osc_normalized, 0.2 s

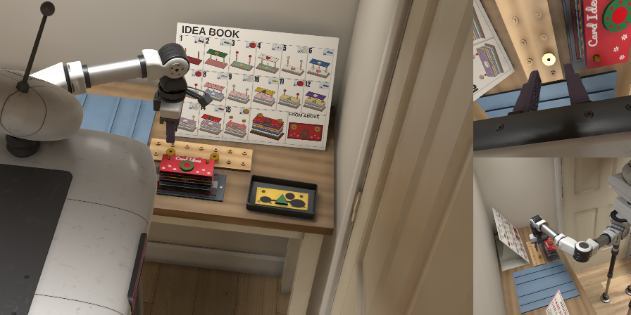R 724 -170 98, -1 0 -100, -100 1 1, 34. Base. Camera -738 -356 1434, 72 1 -69, 8 -99 7

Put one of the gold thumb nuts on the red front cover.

[0.024, 0.015, -0.143, 0.000, 0.000, 0.000, 0.38, 0.000, 0.000, 0.000]
